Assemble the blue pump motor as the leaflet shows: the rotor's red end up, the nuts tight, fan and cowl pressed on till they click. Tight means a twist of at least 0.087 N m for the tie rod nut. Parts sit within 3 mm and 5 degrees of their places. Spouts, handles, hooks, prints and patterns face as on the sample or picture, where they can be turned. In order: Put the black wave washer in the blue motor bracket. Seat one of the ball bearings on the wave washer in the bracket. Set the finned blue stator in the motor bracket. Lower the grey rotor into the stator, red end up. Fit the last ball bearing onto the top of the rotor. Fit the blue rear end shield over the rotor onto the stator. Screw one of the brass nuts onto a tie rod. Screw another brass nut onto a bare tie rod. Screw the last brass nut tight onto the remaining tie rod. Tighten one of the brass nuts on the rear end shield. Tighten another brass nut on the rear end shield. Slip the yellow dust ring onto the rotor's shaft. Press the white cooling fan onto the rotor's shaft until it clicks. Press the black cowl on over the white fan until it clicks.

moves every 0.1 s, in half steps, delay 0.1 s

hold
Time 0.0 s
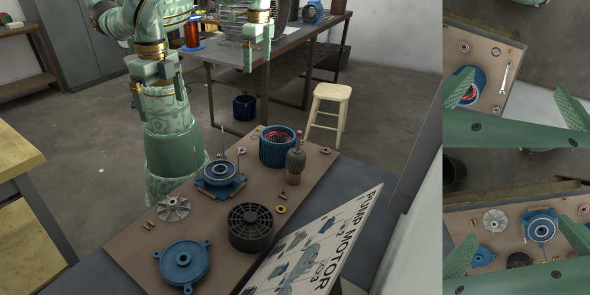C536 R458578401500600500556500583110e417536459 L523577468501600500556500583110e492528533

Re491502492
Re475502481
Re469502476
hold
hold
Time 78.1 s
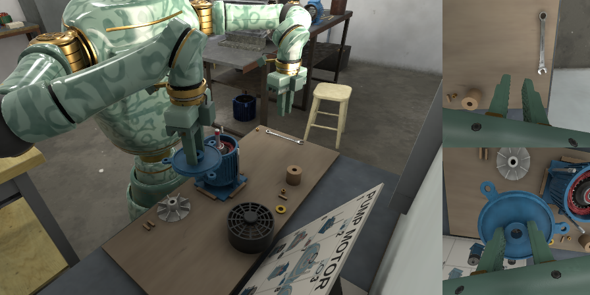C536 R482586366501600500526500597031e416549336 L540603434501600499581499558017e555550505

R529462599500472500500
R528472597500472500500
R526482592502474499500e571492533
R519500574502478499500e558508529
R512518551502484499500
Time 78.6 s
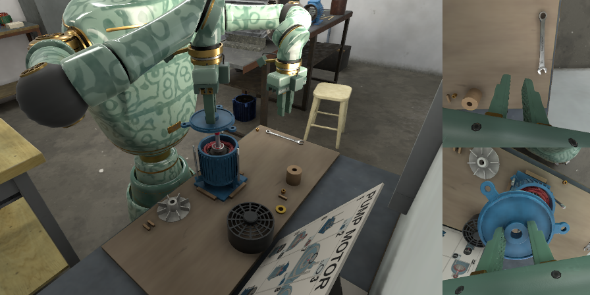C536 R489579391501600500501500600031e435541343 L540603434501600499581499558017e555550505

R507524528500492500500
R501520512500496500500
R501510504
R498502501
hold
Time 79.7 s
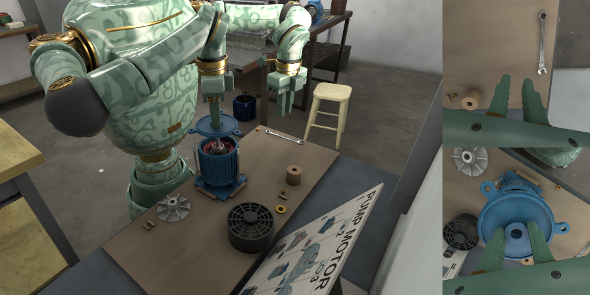C536 R490588396501600500495500600031e441547346 L540603434501600499581500558017e555550505

R500526500
R500532500e497534500
R498536501e496540501
R498530501
R498518501
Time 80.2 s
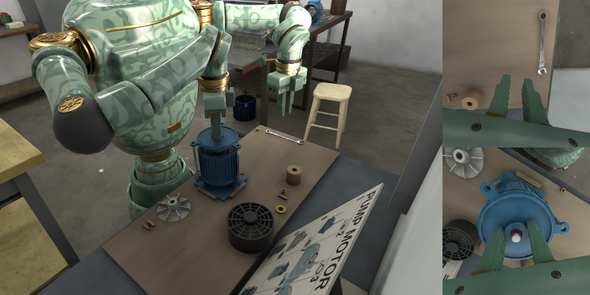C536 R491597396500600501495499600031e440556346 L540603434501600499581500558017e555550505

R498508501
hold
hold
R498502501
R500508500
R500512500
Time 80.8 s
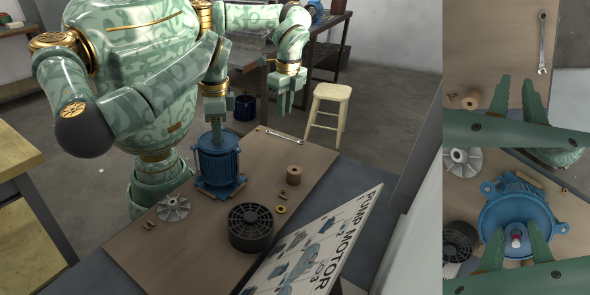C536 R491599396500600501495499600031e440558346 L540603434501600499581500558017e555550505

R498514501
R498520501
R498520501
R498524501
R498528501
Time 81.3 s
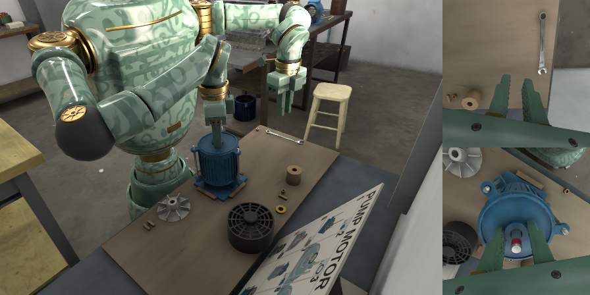C536 R491601396501600501495499600031e440560346 L540603434501600499581499558017e555550505

hold
hold
R498522501
R498514501
R498506501
R498500501
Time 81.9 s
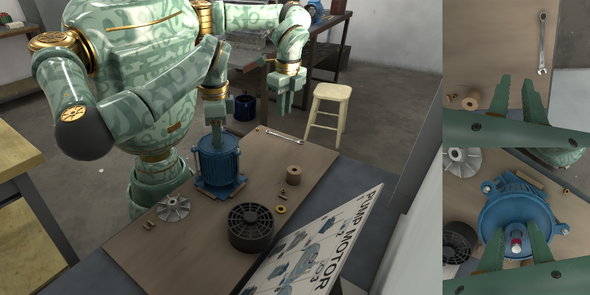C536 R491601396501600501495499600030e440560346 L540603434501600499581500558017e555550505

hold
hold
R498500501500502500510
R498500501500502500508
hold
hold
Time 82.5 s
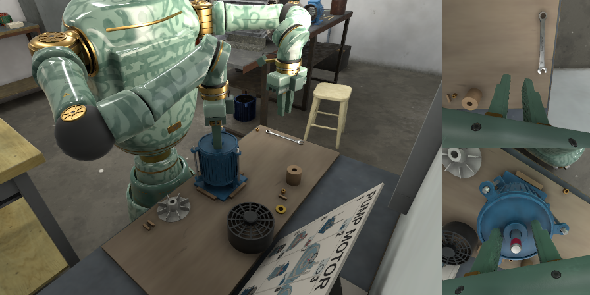C536 R491601396501600501495499600039e440559346 L540603434501600499581500558017e555550505

hold
hold
R500492500 L494494499500500500506
R500480500 L486488498
R498460501e504474499 L468488495
R499444498 L447492491
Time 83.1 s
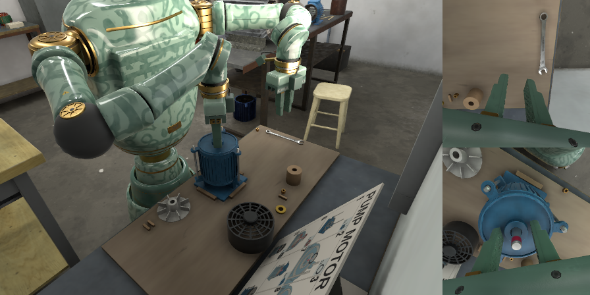C536 R491599396500600501496499600038e440557346 L539602433501600499581500558023e555549505

R498430491 L426500487
R496426482500498500500 L411506486
R493444465 L401510483
R491466449500498500500e468488482 L398512483e489502430
R487494429501496502500 L400516482e485506428
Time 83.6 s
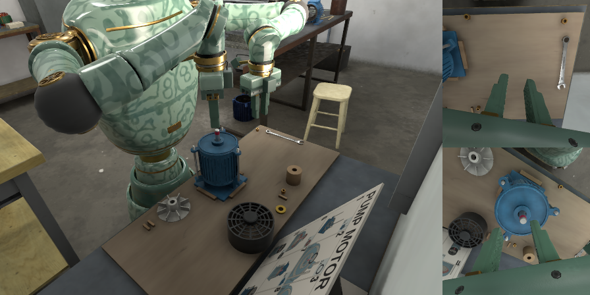C536 R490583392501600501495499600038e438545344 L519602430501600499581499558023e554547493

R485518415501494502500 L400520482e478506423
R483530407500494500500 L408530483e475516426
R482536402499494498500 L421546486
R484538401500494500500 L444566490
R483538404498494501500 L464578495
